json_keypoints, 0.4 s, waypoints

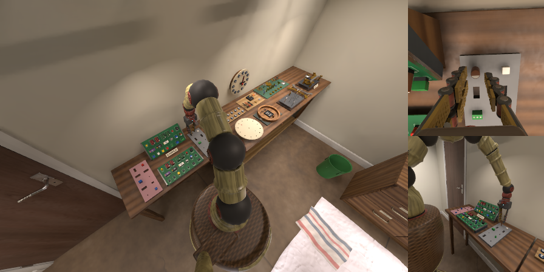R 637 -228 73, 0 0 -100, -1 -100 0, 30. Base. Camera 36 142 959, 45 -38 -81, -64 -77 0
{"arm": {"points": [637.4, -227.9, 192.6, 637.6, -203.0, 72.6, 636.9, -252.6, 72.6]}, "base": [0.0, 0.0, 0.000]}

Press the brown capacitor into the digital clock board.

{"arm": {"points": [637.9, -227.7, 182.3, 638.3, -203.0, 62.3, 637.7, -252.6, 62.3]}, "base": [0.0, -0.2, 0.000]}
